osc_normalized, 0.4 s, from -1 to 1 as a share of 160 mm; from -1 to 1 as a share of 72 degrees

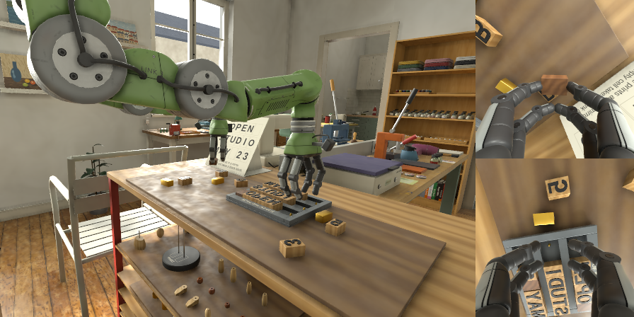R 570 -201 72, 0 -9 -100, -100 4 -1, 42, tips 18 -29 146, 18 29 147, -18 29 146, -18 -29 147. L 587 218 75, 0 1 -100, 63 78 1, 34, tips 19 24 147, 18 -26 147, -18 -7 142, -18 7 141. Base. Camera 42 -614 285, 60 78 -20, 80 -60 3

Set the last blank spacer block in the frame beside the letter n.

[-0.302, -0.194, -0.001, 0.132, -0.010, -0.079, 0.33, 0.000, 0.000, 0.000, 0.000, 0.000, 0.000, 0.000, 0.000, 0.000, 0.000, 0.000, 0.000, -0.092, -0.614, 0.001, -0.002, -0.001, -0.146, 0.69, 0.000, 0.000, 0.000, 0.000, 0.000, 0.000, 0.000, 0.000, 0.000, 0.000, 0.000, 0.000, 0.000, 0.000, 0.000]
